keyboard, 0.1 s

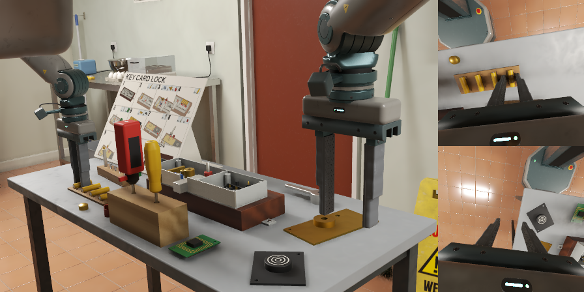R 172 274 684, 0 100 1, -67 -1 74, 62. L -383 394 1280, 0 100 0, -67 0 74, 27. Base. Camera 417, -1 24 97, 100 5 0

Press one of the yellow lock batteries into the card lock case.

-
